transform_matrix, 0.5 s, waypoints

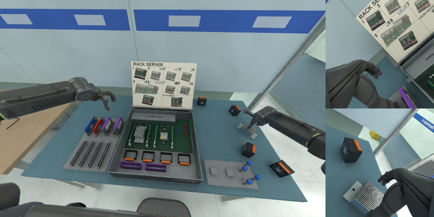R 585 -528 62, -1 0 -100, 66 -75 0, 70, tips 12 -2 105, 20 81 106, 5 81 105, -8 34 55, -18 33 50. L 546 330 216, 0 0 -100, -100 -1 0, 58, tips 13 -4 105, 20 -75 105, 6 -74 105, -8 -34 56, -18 -33 50. Base. Camera 134 6 638, 69 6 -72, 8 -100 0
right matrix: 0.755 0.656 -0.006 0.585 0.656 -0.755 0.000 -0.528 -0.004 -0.004 -1.000 0.062; gripper: 0.070; thumb: 0.012 -0.002 0.105; index: 0.020 0.081 0.106; middle: 0.005 0.081 0.105; ring: -0.008 0.034 0.055; little: -0.018 0.033 0.050
left matrix: 0.005 -1.000 0.004 0.546 -1.000 -0.005 -0.002 0.330 0.002 -0.004 -1.000 0.216; gripper: 0.058; thumb: 0.013 -0.004 0.105; index: 0.020 -0.075 0.105; middle: 0.006 -0.074 0.105; ring: -0.008 -0.034 0.056; little: -0.018 -0.033 0.050
base: 0.000 0.000 0.000

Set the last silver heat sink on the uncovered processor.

right matrix: 0.766 0.643 0.002 0.583 0.643 -0.766 0.001 -0.534 0.002 0.000 -1.000 0.026
left matrix: 0.005 -1.000 0.005 0.546 -1.000 -0.005 -0.003 0.330 0.003 -0.005 -1.000 0.216
